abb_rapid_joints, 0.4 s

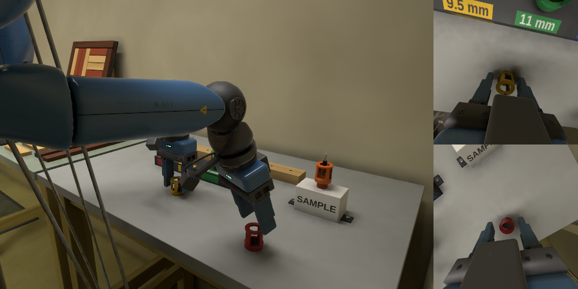R joints 13 -38 123 -4 -65 10, 267 -272 912, 32 -13 -94, -38 -92 0, 54. L joints -41 -3 94 0 -91 41, 334 -3 876, -1 0 -100, 0 -100 0, 54. Torso joints 830. Base. Camera -167 -515 1203, 76 58 -30, 61 -79 0
T_ROB_R: MoveAbsJ [13.2,-38.1,123.2,-3.5,-65.1,10.3], vmax, fine, tool0;
T_ROB_R: g_MoveTo 53.5;
T_ROB_L: MoveAbsJ [-40.6,-3.0,94.1,0.1,-91.5,40.5], vmax, fine, tool0;
T_ROB_L: g_MoveTo 53.8;
Set_torso [829.8];
Set_base [0.0,0.0,0.0];

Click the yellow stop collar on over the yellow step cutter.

T_ROB_L: MoveAbsJ [-40.6,-2.9,92.7,0.1,-90.0,40.5], vmax, fine, tool0;
Set_base [-0.1,0.1,0.0];
